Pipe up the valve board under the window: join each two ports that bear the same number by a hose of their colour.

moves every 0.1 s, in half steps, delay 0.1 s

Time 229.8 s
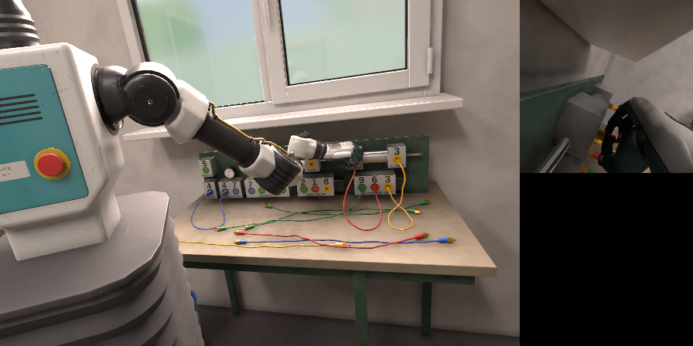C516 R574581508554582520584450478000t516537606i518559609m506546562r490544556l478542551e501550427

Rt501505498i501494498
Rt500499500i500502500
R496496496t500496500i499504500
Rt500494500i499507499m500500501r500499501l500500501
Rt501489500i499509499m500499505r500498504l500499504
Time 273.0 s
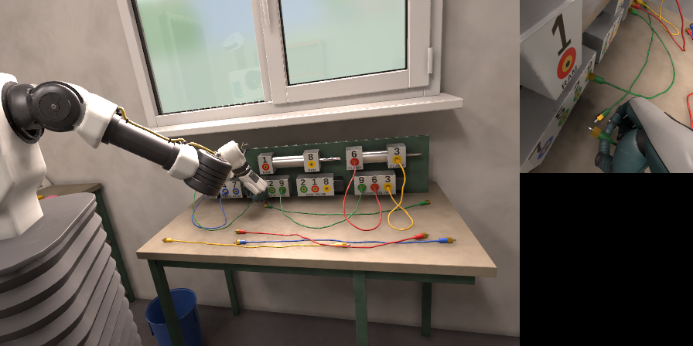C516 R480606522475589537589537472001t519535606i518556608m507545563r490543556l478542551e459546429

Rt503528480i506475478
R500498498t503526481i506476479
R500496498500500500500t502522485i505478483m500500498r500501499
Rt501518489i504482487r500501498l500501499
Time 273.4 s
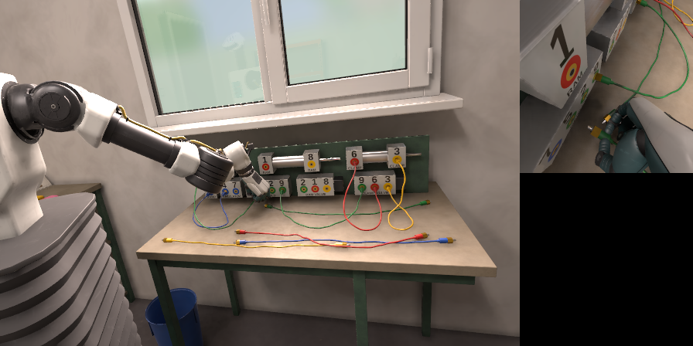C516 R480607524471586541587542474000t519535606i519557608m507545563r490543556l478542551e460545429

Rt501513492i503485490m500501498
Rt501512493i503486491
Rm500500501r500500501l500499501
R502496506496496500500
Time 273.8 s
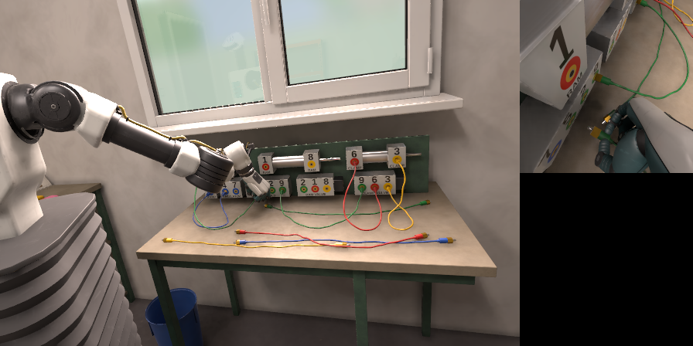C516 R480607524470586541587542474002t519535606i518556608m507546561r490544554l478543550e460545430

R505494516492490502500
R507492522490486504500
R507492522488484503500
R505494518492488502500
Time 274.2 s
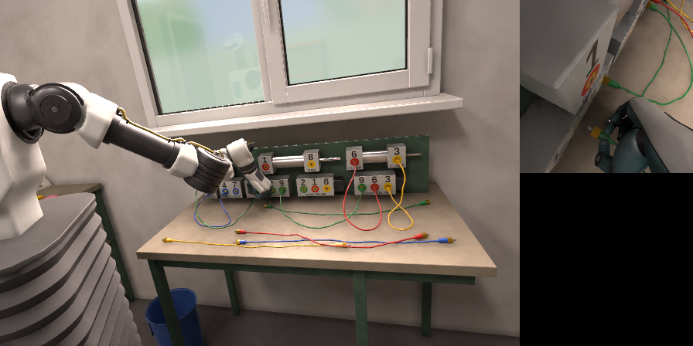C516 R482606527466588534588542478001t519535606i518556608m507546562r490544556l477542551e457546434

R503494516
R501496512
R501496512
R500496508
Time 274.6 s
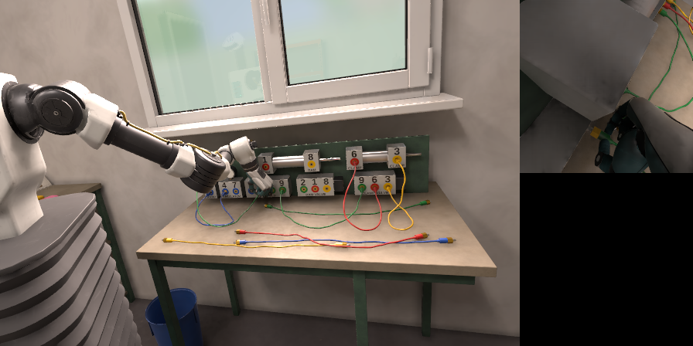C516 R483606530464588530588542480001t519535606i518556608m507546562r490544556l477542551e453547441

R498496504t500514493i503485490l501500500
Rt501517490i504483487m500500501
Rt502520488i505480485
Rt502523485i505478482
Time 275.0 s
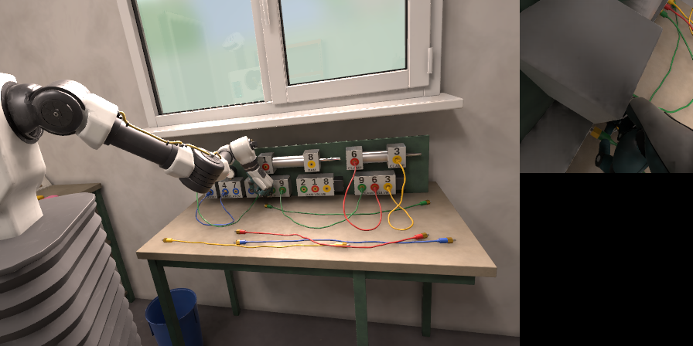C516 R483606530465589530589542480001t518535606i519556608m507546562r490544556l478542551e452548442

R498494504500502500500t503526482i506475479
R498494508496508502500t504527481i507474477
R497492514494514502500
R499492518494516502500
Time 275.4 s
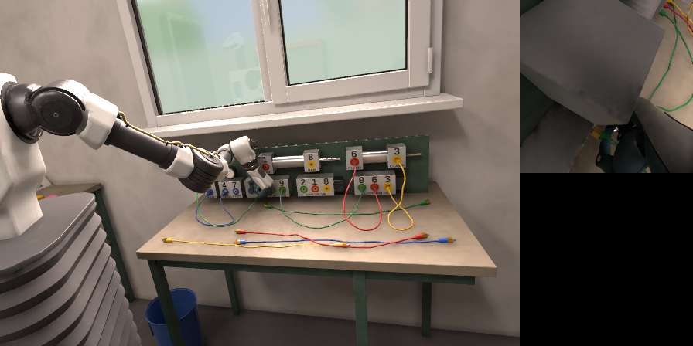C516 R483606531465589530587542477001t518535606i518557608m507546563r490544556l478542551e451548443

R501492520494514502500
R503492522496512500500
R503492522496512500500
R501494520496510500500t506526480i507474478
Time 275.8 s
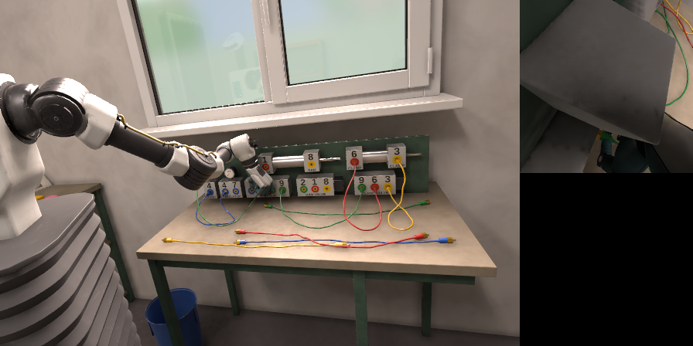C516 R483606532467590529585542468001t516536606i518557608m507546563r490544556l478542551e446548450

R501490520498508500500
R501490522498506500500
R501490524500506500500
R501490524
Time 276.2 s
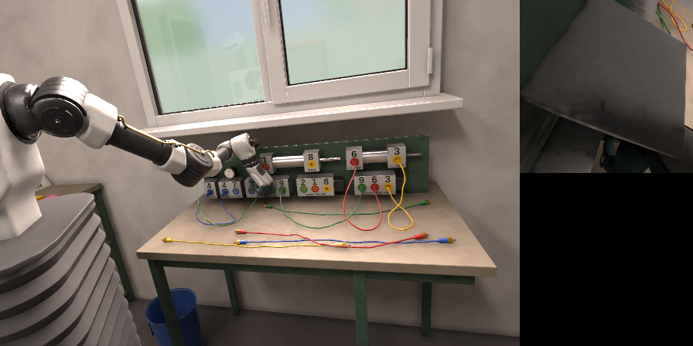C516 R483606534468590528582541461000t513537605i518558609m507546563r490544556l478542551e443547455

hold
R501490520
Rt510524482i507473477
hold
hold
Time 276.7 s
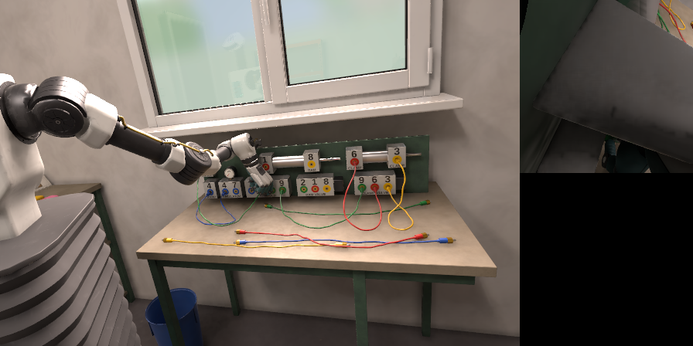C516 R484606534468590528582541460000t511538604i518558609m507546563r490544556l478542551e441546458

R499492514506492498500
R500492510510484498500
R500494506512480497500
R500494502512480497500
R500494498512480497500
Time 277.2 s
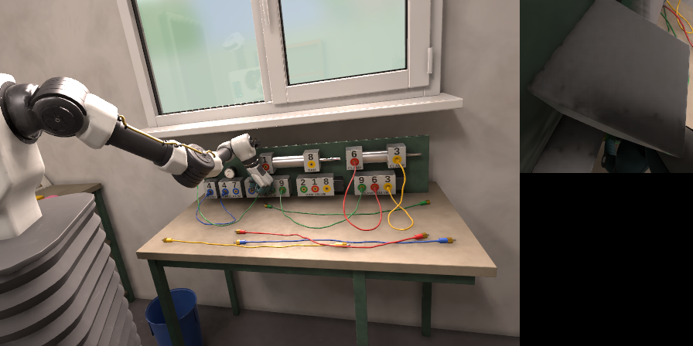C516 R483606534467590530585542468000t512537605i518558608m507546563r490544556l478542551e445547453

R500496496510480496500
R498496498506486498500
R498494500504492500500
hold
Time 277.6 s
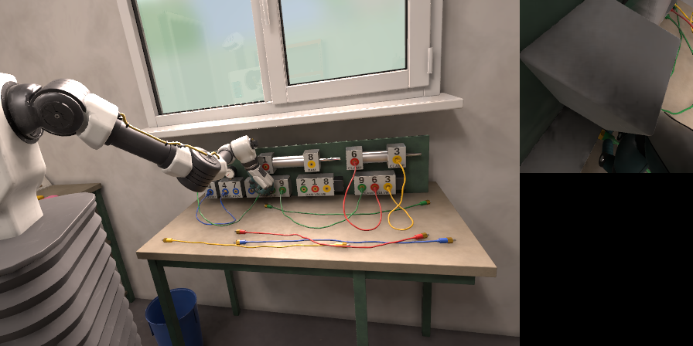C516 R484606534465588531589542480000t514537605i518558608m507546563r490544556l478542551e449548446

hold
R498496498500500500500
R498496494498500500500
hold
hold
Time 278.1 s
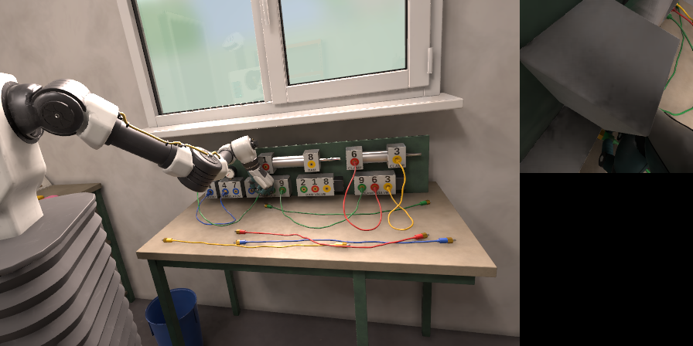C516 R484606533465588531588542481000t515537605i518558608m507546563r490544556l478542551e450548445

Rt504520487i505478485
Rt501507496i501492496
Rt500499500i500501500
Rt500497500i500503500
